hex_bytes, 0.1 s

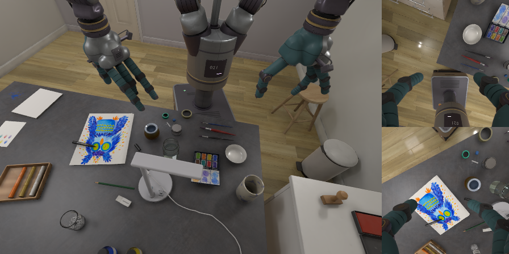R -265 503 595, 5 100 6, 81 -1 -59, 126, tips 0 -86 232, 37 164 207, 0 69 235, -37 164 207. L 385 442 550, 0 100 0, -99 0 -17, 126, tips 0 86 232, 37 -164 206, 0 -68 234, -37 -164 206. Camera 756, 5 78 62, 100 -6 0

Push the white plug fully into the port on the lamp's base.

7BB8638377F78108DE7888008248018008008008007D28008008008008008018008008008007878007D680080080080080082F800800800800
